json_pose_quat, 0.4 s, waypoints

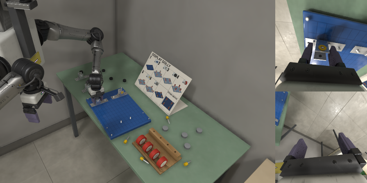R 311 -323 473, 0 0 -100, 0 -100 0, 94. L 356 214 59, 0 -1 -100, 78 63 0, 48. Base. Camera 710 -853 1052, -5 77 -63, 99 12 6
{"right": {"position": [0.311, -0.323, 0.473], "rotation": [0.001, 1.000, 0.001, 0.000], "gripper": 0.094}, "left": {"position": [0.356, 0.214, 0.059], "rotation": [0.002, 0.431, 0.902, -0.003], "gripper": 0.048}, "base": [0.000, 0.000, 0.000]}

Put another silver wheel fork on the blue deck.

{"left": {"position": [0.347, 0.226, 0.103], "rotation": [0.003, 0.428, 0.904, -0.004], "gripper": 0.052}}
